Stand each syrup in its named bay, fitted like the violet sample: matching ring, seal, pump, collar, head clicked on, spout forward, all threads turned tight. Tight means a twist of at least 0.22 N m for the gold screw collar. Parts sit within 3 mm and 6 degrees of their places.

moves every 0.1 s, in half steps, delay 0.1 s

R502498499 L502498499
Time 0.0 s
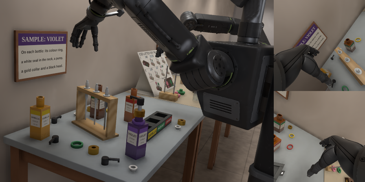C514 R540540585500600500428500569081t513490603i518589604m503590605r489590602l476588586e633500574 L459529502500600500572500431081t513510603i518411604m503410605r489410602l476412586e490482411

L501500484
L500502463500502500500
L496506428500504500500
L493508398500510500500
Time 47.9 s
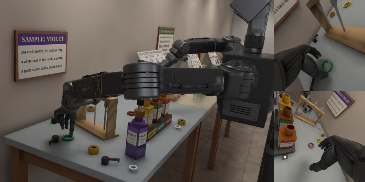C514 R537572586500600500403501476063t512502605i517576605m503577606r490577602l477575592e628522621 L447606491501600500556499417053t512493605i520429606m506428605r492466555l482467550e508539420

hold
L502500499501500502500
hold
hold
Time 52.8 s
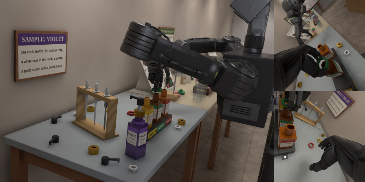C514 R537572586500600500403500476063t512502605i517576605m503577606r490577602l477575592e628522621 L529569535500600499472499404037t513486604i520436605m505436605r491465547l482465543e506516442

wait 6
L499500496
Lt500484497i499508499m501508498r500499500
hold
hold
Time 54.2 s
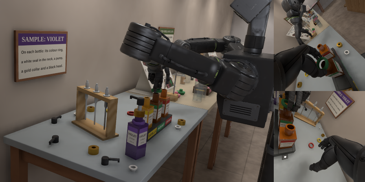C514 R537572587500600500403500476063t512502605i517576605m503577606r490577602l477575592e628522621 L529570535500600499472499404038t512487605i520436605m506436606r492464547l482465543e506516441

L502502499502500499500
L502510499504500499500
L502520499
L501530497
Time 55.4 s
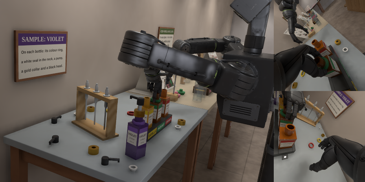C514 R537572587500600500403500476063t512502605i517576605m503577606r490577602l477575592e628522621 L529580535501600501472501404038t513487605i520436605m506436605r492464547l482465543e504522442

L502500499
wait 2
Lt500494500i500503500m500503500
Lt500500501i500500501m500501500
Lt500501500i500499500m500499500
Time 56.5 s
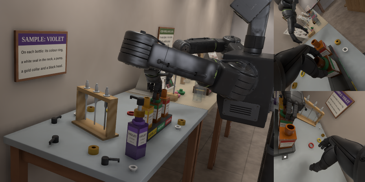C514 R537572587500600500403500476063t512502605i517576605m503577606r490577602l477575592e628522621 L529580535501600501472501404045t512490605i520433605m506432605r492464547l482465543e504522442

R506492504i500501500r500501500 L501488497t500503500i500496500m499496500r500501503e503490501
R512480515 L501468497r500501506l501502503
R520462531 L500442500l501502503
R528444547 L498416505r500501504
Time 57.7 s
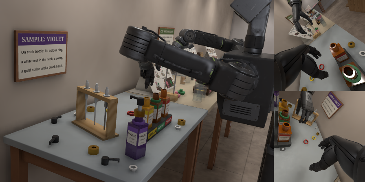C514 R544557600499600500403499475063t512502605i517577605m503577606r490578602l477575592e639525620 L520571553501600500472501404053t512493605i520428606m505428605r492466555l482467550e504519455

L453588587
L453588587e512566591
L455592582e518568591
L459596576501500504500
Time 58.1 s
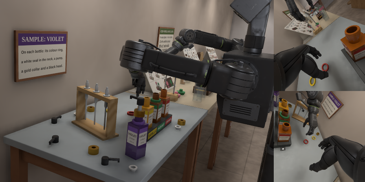C514 R544557600500600500403500475063t512502605i517577605m503577606r490578602l477575592e639525620 L512585568501600500472500404053t512493605i520428606m505428605r492466555l482467550e504530470

L467594563
L476586545
L485572524
L493554509
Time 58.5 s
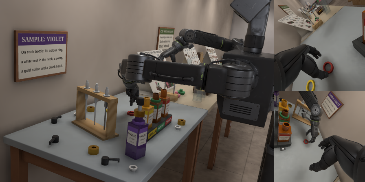C514 R544557600500600500403500475063t512502605i517577605m503577606r490578602l477575592e639524620 L506600578501600500472500404053t512493605i520428606m505428605r492466555l482467550e508541483

L498534501
hold
L501506497
hold
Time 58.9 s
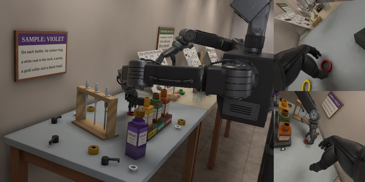C514 R544557600500600500403500475063t512502605i517577605m503577606r490578602l477575592e639524620 L505606579500600500472500404053t512493605i520428606m505428605r492466555l482467550e510546486

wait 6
R501498496
hold
hold
L501512497
L501526497
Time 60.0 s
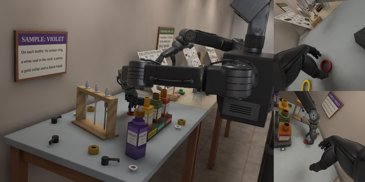C514 R544557600500600500403500475063t512502605i517577605m503577606r490578602l477575592e639524620 L505606579500600500472500404053t512493605i520428606m505428605r492466555l482467550e510546486

L501532497
L501530497t500498500i500502500m500503500
L499520496500498500500t500493500i500508500m500508500
L501512496t500497500i500504500m500505500
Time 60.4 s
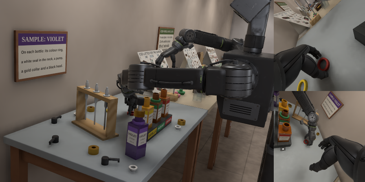C514 R544557600500600500403500475063t512502605i517577605m503577606r490578602l477575592e639524620 L505611579500600500472500404050t512493605i520429606m505430605r492466555l482467550e510549486

Lt500495500
L501502497500500500500t500499500i500502500m500502500
Lt500496500i500505500m500505500
hold
R499498498 Lt500496500i500504500
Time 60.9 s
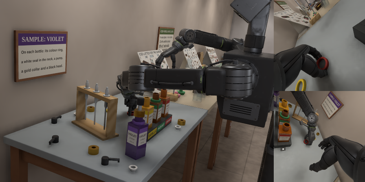C514 R544557600499600500403500475063t512502605i517577605m503577606r490578602l477575592e639524620 L505612579500600500473500404041t512489605i520435606m505436605r492466555l482467550e511550486

Lt501494499
L501490496t501488498i499505499m500504499r500500498l500500498
L501472496t501484497i499507498m500507498e496478501
L504442494500502500500i499508498r500500498l501500498
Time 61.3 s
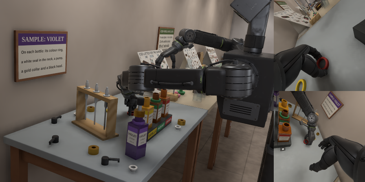C514 R544557600500600500403500475063t512502605i517577605m503577606r490578602l477575592e639524620 L505612579500600500473500404038t513487605i520436606m505437605r492466554l482467549e511550486

L510412492500504500500t500489498r500500498l501499498
L521392486500506500500i500507499r500500498
L532382478500508500500t501488498r500500498l500500498e487428475
L545386467500510500500t501486498i499507499m500507498r500500498l500500498
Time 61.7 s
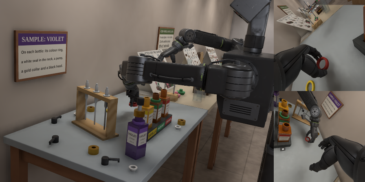C514 R544557600500600500403500475063t512502605i517577605m503577606r490578602l477575592e639524620 L507598578500600500471500404037t512487604i520437605m505438605r492466552l482466547e509542484

L561392457500512500500t501484498i499508499r500500498
L571402449499514498500t501483497m500508498r500500498l500500498
L580410444499514498500r500500498
L585418440499512498500r500499498l500499498e496438453
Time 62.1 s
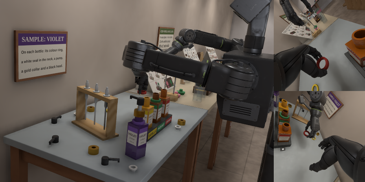C514 R544557600500600500403500475063t512502605i517577605m503577606r490578602l477575592e639525620 L517580571499600500464500407037t512487604i520437605m505438605r492466549l482466544e506530477

L588424438497512499500
L587432439497512499500
L582444443497510499500
L568466452499508498500r499499499
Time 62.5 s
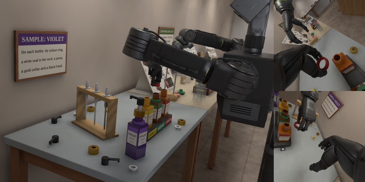C514 R544557600500600500403500475063t512502605i517577605m503577606r490578602l477575592e639525620 L531568562499600500458500409037t512487604i520437605m505438605r492465548l482465543e506520469

L551494465
L534514475e501492491
L519524487e499500498
L510520492t502486498m500507498r500499500
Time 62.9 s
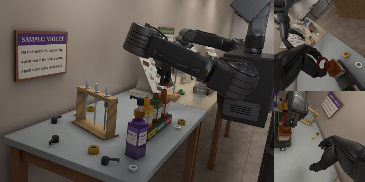C514 R544557600500600500403500475063t512502605i517577605m503577606r490578602l477575592e639525620 L539567557500600500456500410037t512487604i520437605m505438605r491464547l482465543e506516466

Lt502489498i499506499m500506498
hold
hold
Lt500488499m500505499
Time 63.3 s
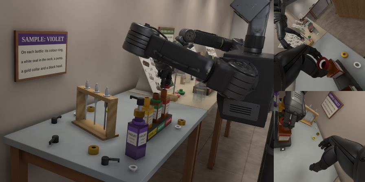C514 R544557600500600500403500475063t512502605i517577605m503577606r490578602l477575592e639524620 L540569556500600500456500410037t513487604i520437605m505438605r491464547l482465543e506517466

hold
hold
hold
L498504501
L496508501
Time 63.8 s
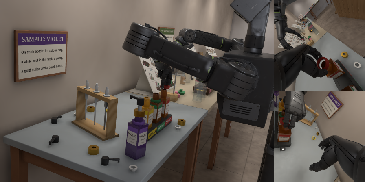C514 R544557600500600500403500475063t512502605i517577605m503577606r490578602l477575592e639524620 L540569556500600500456500410037t513487605i520437605m505438605r491464547l482465543e506517466

L498518501
L500526500
L501534497
L501536497
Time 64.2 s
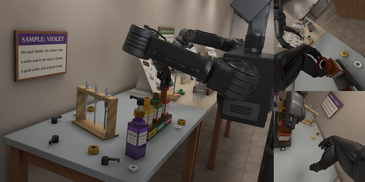C514 R544557600500600500403500475063t512502605i517577605m503577606r490578602l477575592e639524620 L539572557500600500456500410037t513487605i520437605m505438605r491464547l482465543e506518466

L501534497
L501532497
L501526497
L501520497
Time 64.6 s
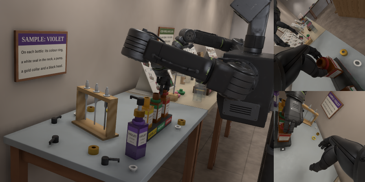C514 R544557600500600500403500475063t512502605i517577605m503577606r490578602l477575592e639524620 L539578557500600500456500410037t513487605i520437605m505438605r491464547l482465543e505521467

L501512497
hold
hold
hold
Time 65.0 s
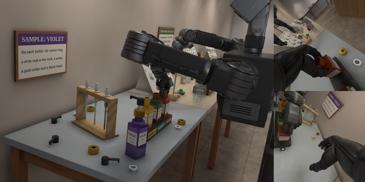C514 R544557600500600500403500475063t512502605i517577605m503577606r490578602l477575592e639524620 L539580557500600500456500410037t513487605i520437605m505438605r491464547l482465543e505522467

Lt500494499i500503499m500503499
Lt500501500i500501500m500501500
Li500499500m500499500
Lt500501500i500498500m500498500
Lt500501500i500497500m500497500
Lt500502500i500497500m500496500
Lt500503500i500496500m500495500
Lt500502500m500495501
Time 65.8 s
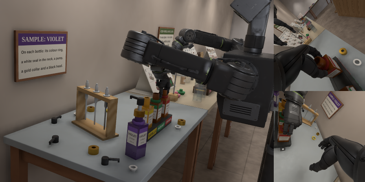C514 R544557600500600500403500475063t512502605i517577605m503577606r490578602l477575592e639524620 L539580557500600500456500410043t513490605i520434605m505436605r491464547l482465543e505522467

Lt500501500r500500501l500501502
Lt500499500r500502505l500501504
L501488497t500502500i500496500m500497500r500501503l500501503
L501466497r500501505
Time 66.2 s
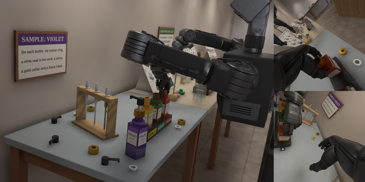C514 R544557600500600500403500475063t512502605i517577605m503577606r490578602l477575592e639524620 L539581557500600500456500410048t513492605i520431605m505431606r491464549l482466545e505522467

L494450500502498499500r500500503l501501503e504478494
L479444506500496500500m500499500r500500502
L453460517500486500500r500500502
L425484529500474500500l500500502
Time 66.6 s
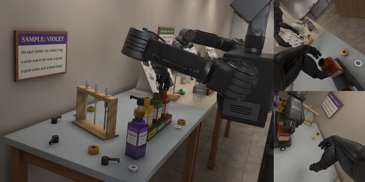C514 R544557600500600500403500475063t512502605i517577605m503577606r490578602l477575592e639524620 L538574557500600500457500410053t513494605i520428605m505428605r491465553l482467548e506520467

L405512538500464500500e501508515
L394532542500456500500r500501501e502514523
L390544544500452500500e504516528
L388550542501452502500e504522535
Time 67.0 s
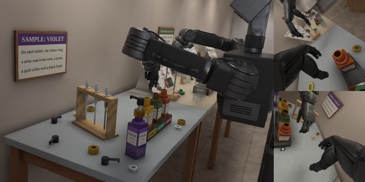C514 R544557600500600500403500475063t512502605i517577605m503577606r490578602l477575592e639524620 L524574563501600499473500404053t513494605i520428605m505428605r491466555l482467550e506520468

L388552544503450503500e506524540
L388554542501450504500t500499500e509528548
L388554544501450504500e513530555
L390554544501450502500e517538560
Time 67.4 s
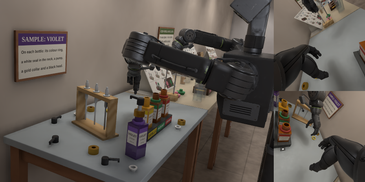C514 R544557600500600500403500475063t512502605i517577605m503577606r490578602l477575592e639525620 L505583571501600500501500400053t512494605i520428605m505428605r492466556l482467550e507524475

L394558542501450504500e521546565
L399566538501452504500e525558570
L414572533501460504500e529562570
L436576523501472504500
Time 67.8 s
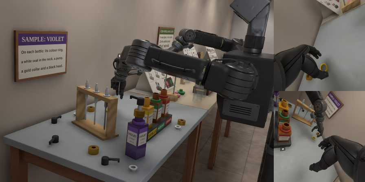C514 R544557600500600500403500475063t512502605i517577605m503577606r490578602l477575592e639525620 L487592578501600499528499404053t513493605i520428605m505428605r492466556l482467550e510531485

L460568514501484504500
L481552507
L492534501
L499518498503498501500
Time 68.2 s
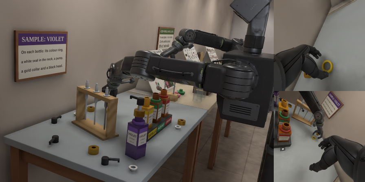C514 R544557600500600500403500475063t512502605i517577605m503577606r490578602l477575592e639525620 L479604582501600499540499408053t513493605i520428605m505428605r492466556l482467550e513541493

hold
hold
hold
hold
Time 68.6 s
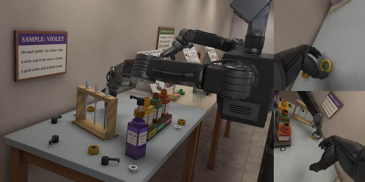C514 R544557600500600500403500475063t512502605i517577605m503577606r490578602l477575592e639525620 L479606582500600500541500409053t513493605i520428605m505428605r492466556l482467550e514542493

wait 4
L501496496
hold
hold
hold
L502512495
L502526495
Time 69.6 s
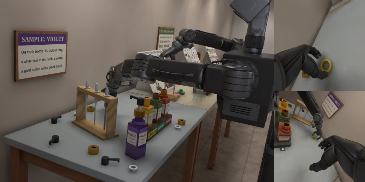C514 R544557600500600500403500475063t512502605i517577605m503577606r490578602l477575592e639525620 L478606582500600500541500409053t513493605i520428605m505428605r492466556l482467550e513542493

L502532495498500501500
L503530497t500498500i499503500m500503500
L503520497t500493500i499509500m500509500
L503512497t500499500i500502500m500502500
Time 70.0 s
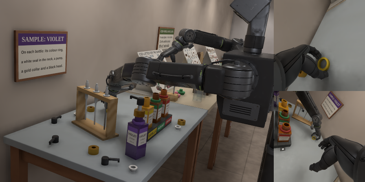C514 R544557600500600500403500475063t512502605i517577605m503577606r490578602l477575592e639525620 L478611582500600500541499409050t513492605i520429605m505430606r492466556l482467550e514545494

Lt500494499i500503500m500502499r500500499l500500499
Lt500499500i500502500m500503500r501500500l501500500
Lt500496500i500505500m500505500r500500501
Lt500496500i500505500r500500501
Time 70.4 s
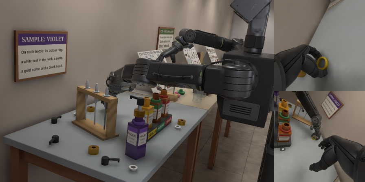C514 R544557600499600500403500475063t512502605i517577605m503577606r490578602l477575592e639525620 L479612582500600500541500409041t513488604i520434605m505435605r492466555l482467550e515546494

Lt500499500i500501500m500501500
Lt500493499i500502499m500502499r500500499l500500499
L502488495t501487498i499505499m500505499r500500497l500500498
L502468495t501484497i499507499m500507498
L509440484500502500500t501488498i499506500m500506499r500500497l500500498
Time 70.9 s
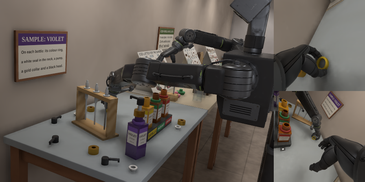C514 R544557600500600500403500475063t512502605i517577605m503577606r490578602l477575592e639525620 L479612581500600499541500409038t513486604i520435605m505436605r492466554l482467549e514546494

L521414463500504500500t501490499l501500498
L535406438500508500500r500500498
L547408417502512499500t501488498i500507499m500507498r500500498l500500498
L555416404502516499500t501485497i500507498r500500498l500500498e467414391
